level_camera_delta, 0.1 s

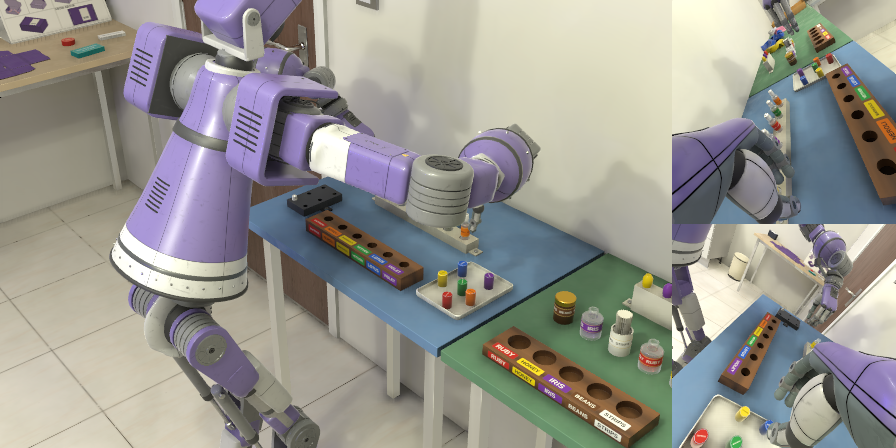R 226 875 1475, 0 100 0, -55 0 83, 26, tips 15 26 124, 23 67 125, 6 67 125, -10 40 66. L 15 935 1838, 0 100 0, -85 0 52, 21, tips 16 -29 125, 23 -65 125, 7 -66 126, -10 -40 65. Base. Camera 1868, -2 51 86, 100 3 0

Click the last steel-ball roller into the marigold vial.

R500500500500500500499t500500500i500500500m500500500r500501500 L452504508500500501501t499501500i500499500m500499500r500500501 B500500500
